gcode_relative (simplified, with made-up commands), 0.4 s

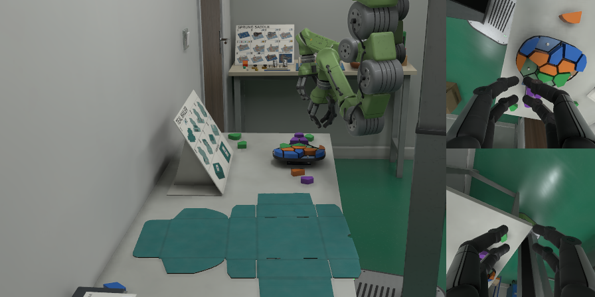R 406 -453 155, -16 17 -97, -74 -68 0, 40, tips 19 -28 147, 18 28 147, -18 28 147, -18 -28 147. L 283 -81 156, 12 -19 -97, 86 51 0, 6, tips 19 11 146, 18 -11 147, -18 -11 147, -18 11 147. Base. Camera -132 1889 769, 36 -87 -34, -93 -37 -3

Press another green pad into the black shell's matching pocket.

T1 G91 G1 X0.3 Y1.5 Z0.7 A0.0 B0.0 C0.0 S39.8
T2 G91 G1 X0.2 Y1.5 Z0.1 A0.0 B0.0 C0.0 S6.2
M100 (base) 12.5 58.7 0.8
